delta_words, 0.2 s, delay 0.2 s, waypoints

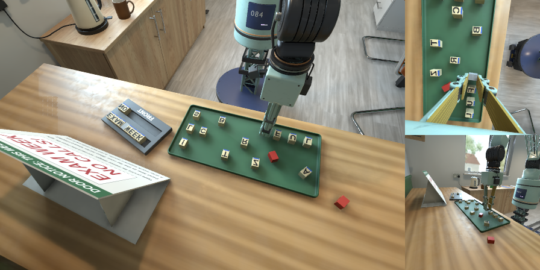R 180 543 393, 0 100 0, 38 0 92, 27. Camera 592, -4 83 56, 100 5 0

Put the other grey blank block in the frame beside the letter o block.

R left 5 up 19 away 1 cw 1 close 10
